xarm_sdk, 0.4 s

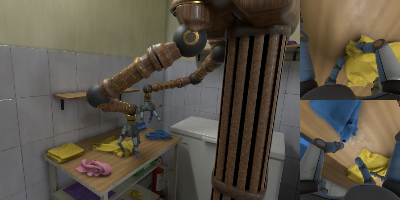R 644 -268 148, 0 1 -100, 0 100 1, 52, tips 0 -36 179, 146 0 158, 0 36 179, -146 0 158. L 570 38 39, 3 7 -100, 44 90 8, 50, tips 0 35 179, 144 0 159, 0 -35 179, -143 0 160. Base. Camera -196 890 592, 57 -81 -17, -82 -58 3
right.set_servo_cartesian([643.9, -268.2, 147.6, 179.7, 0.0, 179.9])
right.set_gripper_position(226)
right.move_thumb(0.0, -35.8, 178.6)
right.move_index(145.9, 0.2, 157.6)
right.move_middle(0.1, 35.8, 178.7)
right.move_ring(-145.6, -0.1, 157.9)
left.set_servo_cartesian([570.2, 38.5, 39.5, 175.4, -0.1, 154.1])
left.set_gripper_position(217)
left.move_thumb(0.0, 34.9, 179.3)
left.move_index(144.2, 0.0, 159.3)
left.move_middle(-0.2, -34.7, 178.9)
left.move_ring(-143.3, 0.2, 160.0)
base.move(0.0, 0.0, 0.0)

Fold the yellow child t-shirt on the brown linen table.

right.set_servo_cartesian([644.0, -268.2, 147.6, 179.7, 0.0, 179.9])
right.move_index(146.4, 0.2, 157.1)
right.move_middle(0.2, 35.6, 178.6)
right.move_ring(-146.1, -0.1, 157.9)
left.set_servo_cartesian([570.1, 43.6, 59.2, 177.9, -0.3, 155.1])
left.move_thumb(0.0, 35.6, 179.0)
left.move_index(146.3, 0.0, 157.8)
left.move_middle(-0.2, -34.8, 178.8)
left.move_ring(-147.3, 0.2, 156.0)
base.move(0.1, -0.2, 0.0)
